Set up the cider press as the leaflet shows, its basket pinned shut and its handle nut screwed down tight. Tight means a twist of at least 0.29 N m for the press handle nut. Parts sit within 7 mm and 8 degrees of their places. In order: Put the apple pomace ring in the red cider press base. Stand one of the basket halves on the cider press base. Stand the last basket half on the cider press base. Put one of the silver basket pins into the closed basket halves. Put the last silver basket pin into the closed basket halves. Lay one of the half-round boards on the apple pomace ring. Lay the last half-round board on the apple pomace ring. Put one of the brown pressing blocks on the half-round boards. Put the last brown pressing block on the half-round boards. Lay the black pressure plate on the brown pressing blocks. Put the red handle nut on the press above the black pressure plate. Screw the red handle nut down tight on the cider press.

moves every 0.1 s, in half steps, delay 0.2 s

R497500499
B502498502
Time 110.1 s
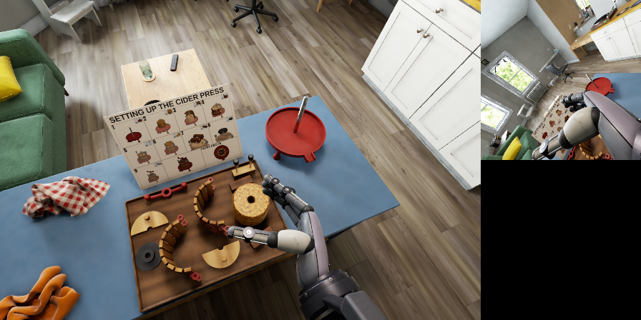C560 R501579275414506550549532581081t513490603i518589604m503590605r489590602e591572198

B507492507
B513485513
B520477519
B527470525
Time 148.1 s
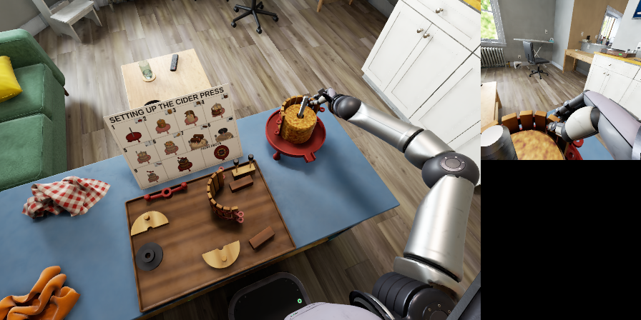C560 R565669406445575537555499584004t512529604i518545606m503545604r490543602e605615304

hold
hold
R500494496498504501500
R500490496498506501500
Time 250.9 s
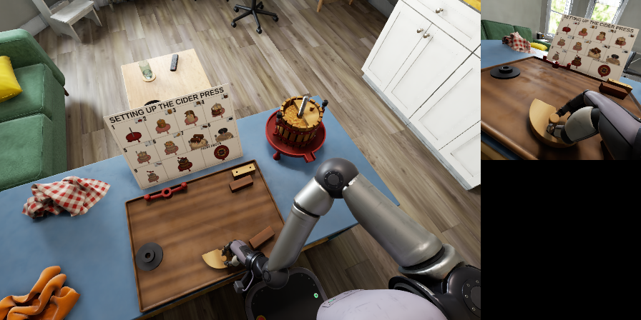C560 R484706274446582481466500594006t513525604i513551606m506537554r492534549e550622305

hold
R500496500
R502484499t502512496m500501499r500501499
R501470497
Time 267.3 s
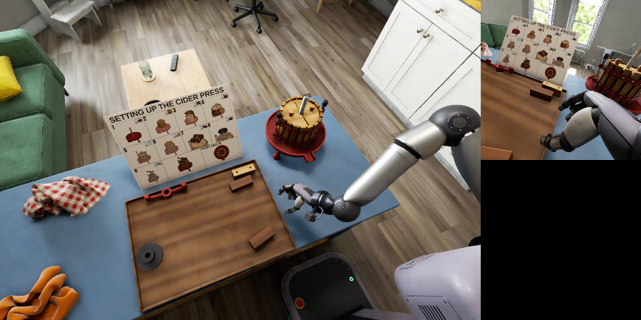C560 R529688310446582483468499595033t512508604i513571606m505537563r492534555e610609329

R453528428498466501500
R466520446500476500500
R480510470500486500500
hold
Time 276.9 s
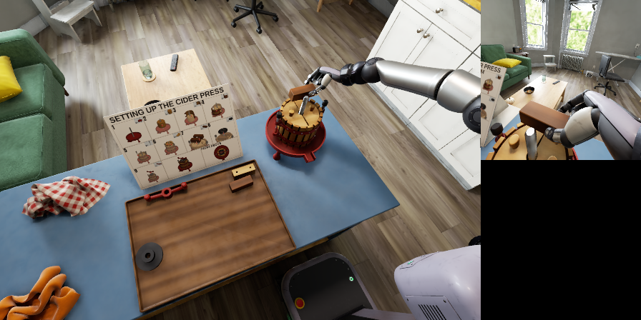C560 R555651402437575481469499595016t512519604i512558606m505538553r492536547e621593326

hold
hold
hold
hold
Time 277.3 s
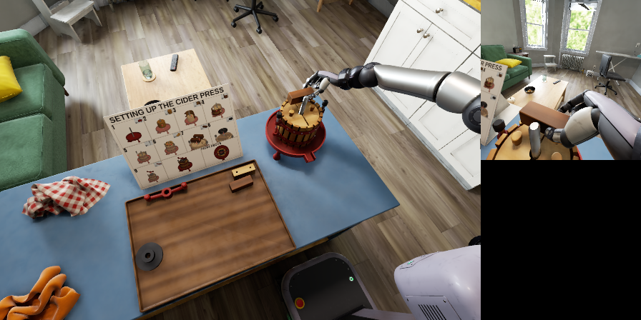C560 R555653401436574480469499595016t512519604i512558606m505538553r492536547e621593327

R501512495503498501500
R503526494
R504538495
R502540496
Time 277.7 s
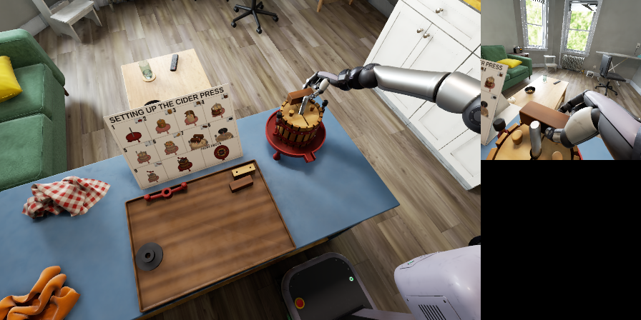C560 R555656401436574481468498595016t512519604i512558606m505538553r492536547e622594328

R500534496
R500526496
hold
R501506497
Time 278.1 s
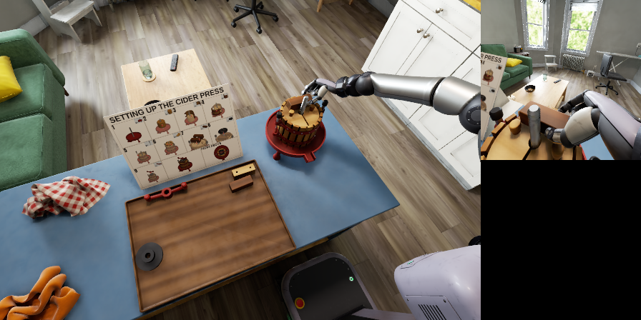C560 R555662401436574480468498595016t512519604i512558606m505538553r492536547e624598330

hold
hold
hold
Rt501509498i501490498
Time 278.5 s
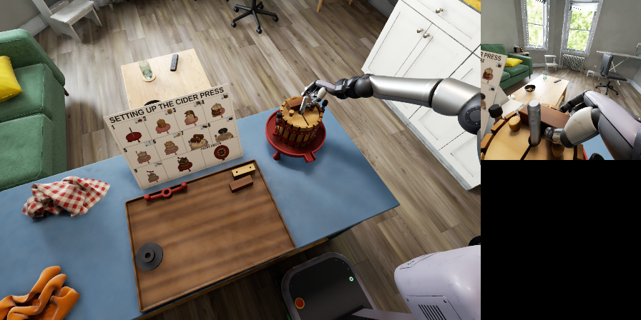C560 R555663401436574481468497595016t513519604i512558606m505538553r492536547e624598330

Rt499500500i500499500
Rt500498500i500501500
Rt499497500i500502500
Rt500497500i500503500
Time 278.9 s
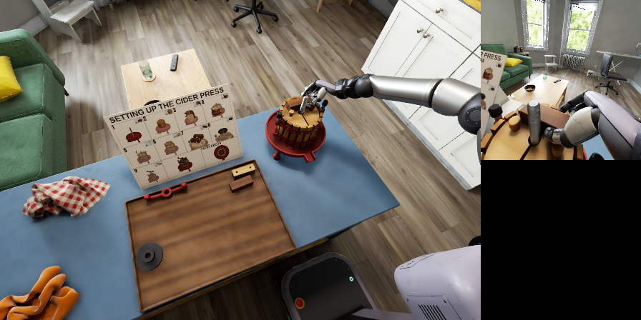C560 R555663401436574480468498595018t513518604i512560606m505538553r492536547e624598330

Rt500495500i500506499m500499502r500499502
Rt500497500m500499505r500499504
Ri500503500r500499504
Rm500500508r500499505
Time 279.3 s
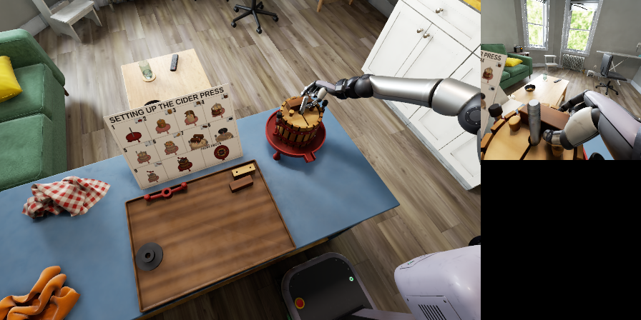C560 R555663401436574480468498595025t512513604i512566605m505537556r492535549e624598330

Ri500499500m500500508r500499505
Rm500501508
hold
Rr500500501
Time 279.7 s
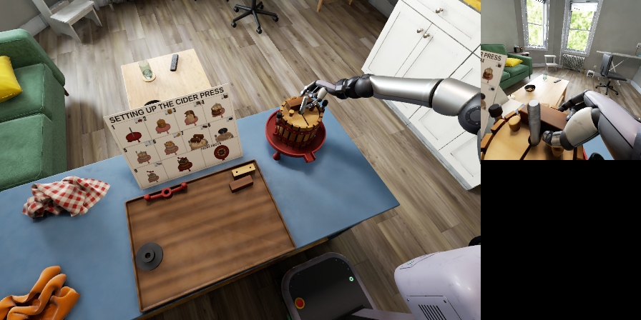C560 R555663401436574481468497595025t512513604i512565605m505536564r492534554e624598330

hold
hold
R497484499
R497466499m500500501
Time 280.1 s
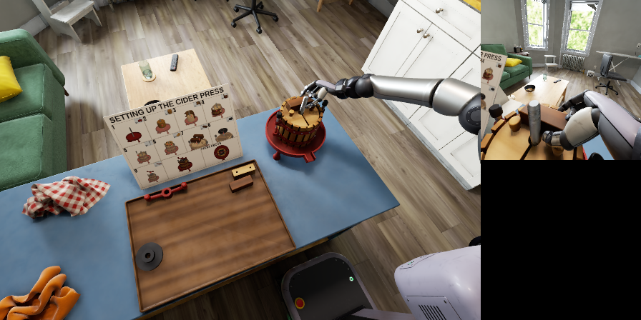C560 R555662401436574481468497595025t512513604i512565605m505537565r492534555e624598330

R498440497
R500426496m500500498
R500430496m500500497
R499446498
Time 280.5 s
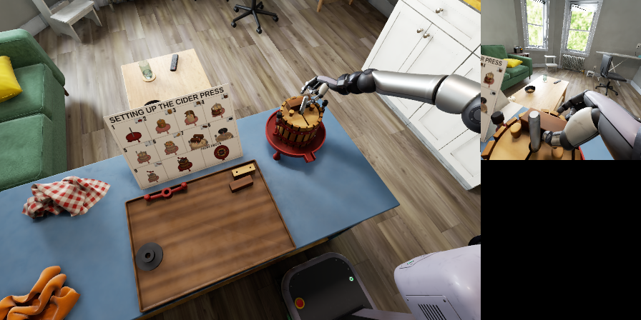C560 R555655401436574481468497595025t512513604i512565605m505537566r492534555e623594327

R499468498
R499484498
Rm500500499
hold
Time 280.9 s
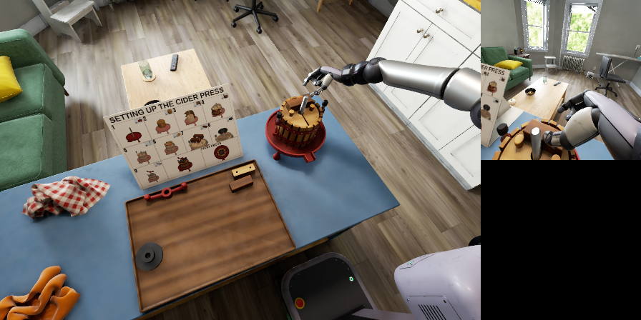C560 R555648401436574480468498595025t512513604i512565605m505537563r492534555e622590325

hold
R490484487502500499500t500496500i500504500
R478472471503500498500
R455468443506500494500
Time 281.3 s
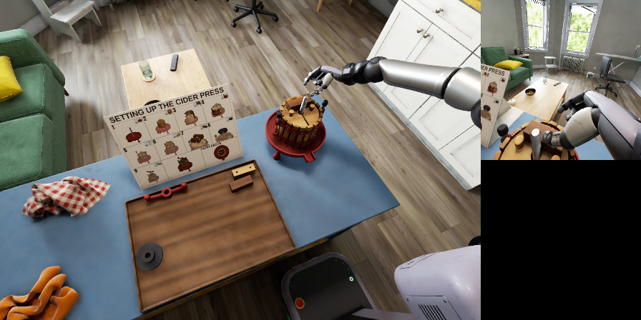C560 R555647401436574481468497595026t512513604i512566605m505537562r492534555e622590325

R435476415507500489500
R420490398508500486500e453448439
R416508394510500485500e450460441
R420536398509500488500e462480462
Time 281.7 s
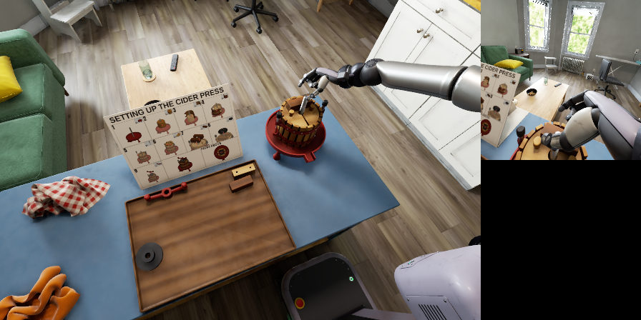C560 R544643387440579484468495595031t512510604i512569605m505537562r492534555e618582317

R428564408509498488500
R438590420507498489500
R445606430507498492500
R450610437505500493500
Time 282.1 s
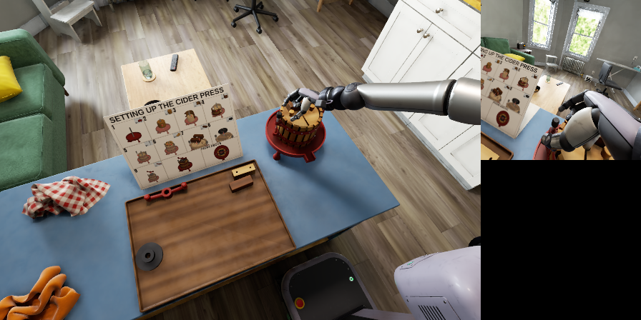C560 R532655371446584488467492594031t512509604i512569605m505537562r492534555e613581314

R452610438506500494500
R453606439506500494500
R454602441506500494500
R463582452506500494500
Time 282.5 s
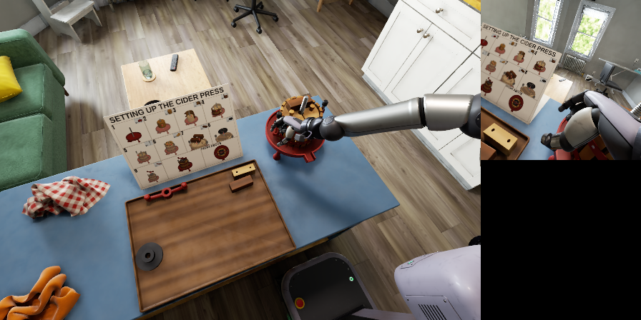C560 R525672362449586490467491594031t512509604i512569605m505537562r492534555e613595324

R473562465
R485534479
hold
hold
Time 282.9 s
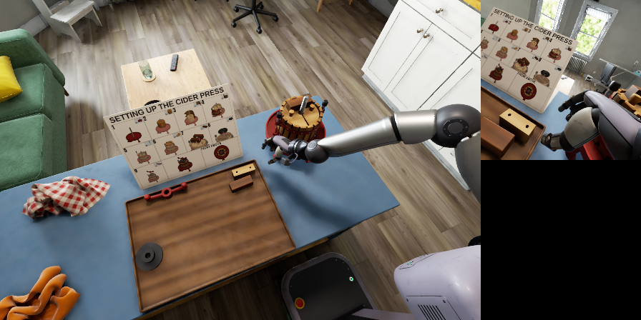C560 R519685355452587493467489594031t512509604i512569605m505537562r492534555e607604325

hold
R500498500
hold
B500505499
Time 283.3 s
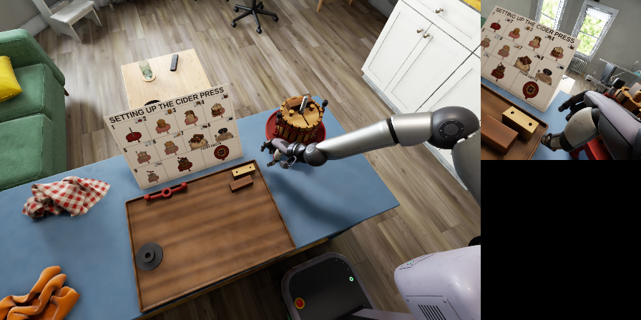C560 R519685355452587493467489594031t512509604i512569605m505537562r492534555e607604325

B500517498
B500532497
B501543496
B501543495
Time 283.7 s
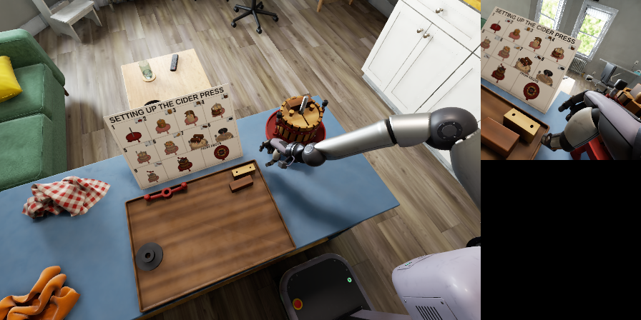C560 R514685354451587493467489594031t512509604i512569605m505537562r492534555e601604323

B501534496
B500517498
hold
hold
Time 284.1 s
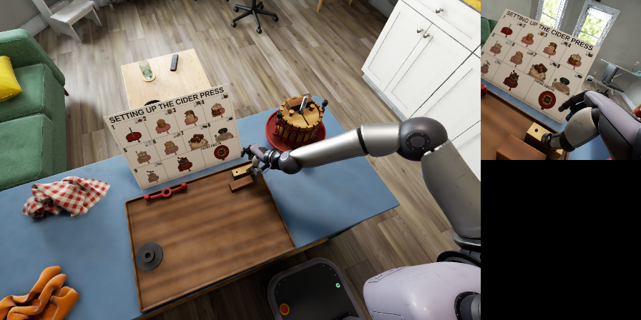C560 R500685349452588494468489594031t512509604i512569605m505537562r492534555e588604318

hold
hold
hold
hold
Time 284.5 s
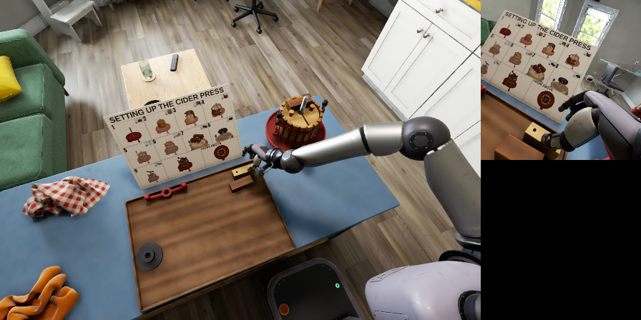C560 R502685350452587493468489594031t512509604i512569605m505537562r492534555e589604318

hold
R488508484502500499500
R476520467502500496500
R460534447504498495500
